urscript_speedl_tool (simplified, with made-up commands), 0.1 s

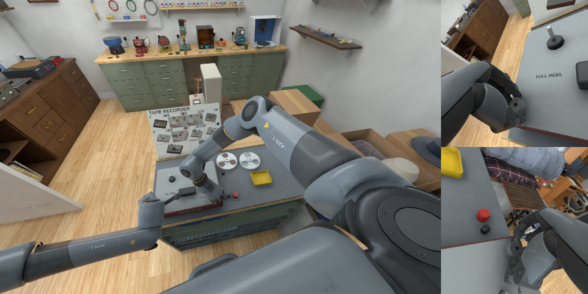R -23 685 283, 0 100 0, 83 0 -55, 11, tips 17 27 108, 26 65 109, 6 45 64, -13 42 57. L -280 669 232, 0 100 0, 74 0 -67, 20, tips 17 -28 123, 25 -66 125, 6 -64 124, -14 -59 121. Base. Head -19 49. Camera 754, 0 75 66, 100 0 0

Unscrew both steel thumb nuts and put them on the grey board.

right: speedl(in_tool([0.008, -0.007, 0.000, 0.00, 0.00, 1.69]), a=5)
right: rq_move(216)
right: set_thumb([0.000, 0.000, 0.000])
right: set_index([0.000, 0.000, 0.000])
right: set_middle([0.000, 0.000, 0.000])
right: set_ring([0.000, 0.000, 0.000])
left: speedl(in_tool([-0.004, -0.001, -0.002, 0.00, -0.01, 1.67]), a=5)
left: rq_move(191)
left: set_thumb([0.000, 0.000, 0.000])
left: set_index([0.001, -0.009, -0.001])
left: set_middle([0.000, -0.019, 0.000])
left: set_ring([0.000, 0.000, 0.000])
set_base([-0.001, 0.000, 0.01])
set_head([0.00, 0.00])
